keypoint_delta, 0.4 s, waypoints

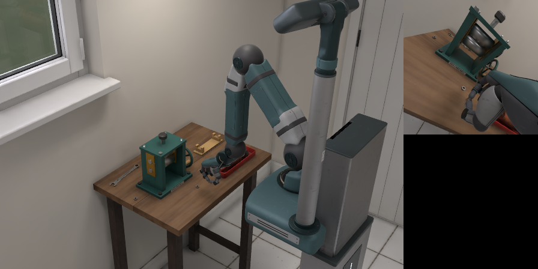R 38 1215 1640, 0 100 0, -66 0 75, 2, tips 18 34 106, 19 57 108, 6 44 64. Base. Camera 1266, 0 52 85, 100 0 0

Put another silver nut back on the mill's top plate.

R500405500497500503503500496t500504499i500495498m500501498 B500500500
